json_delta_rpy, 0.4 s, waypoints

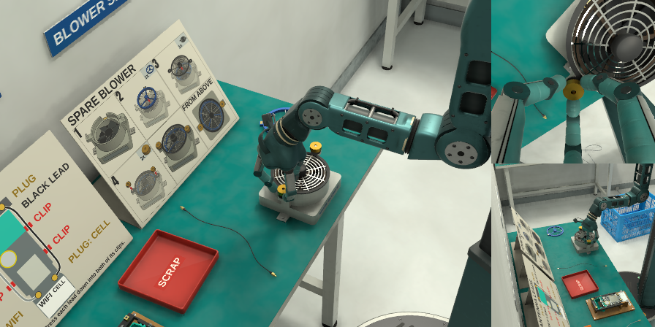R 344 181 93, 1 0 -100, -74 -67 0, 23, tips 0 -19 153, 17 10 153, -19 11 153. Camera -400 712 1076, 61 -36 -70, -57 -82 -7

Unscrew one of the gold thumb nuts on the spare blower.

{"arm": {"position": {"x": -0.3, "y": 0.0, "z": -0.1}, "rotation": {"roll": 0.0, "pitch": 0.0, "yaw": 5.0}, "grip": 0.04, "thumb": {"thumb_x": 0.0, "thumb_y": 10.1, "thumb_z": -4.2}, "index": {"index_x": -11.1, "index_y": -6.1, "index_z": -6.1}, "middle": {"middle_x": 14.5, "middle_y": -8.3, "middle_z": -6.0}}}
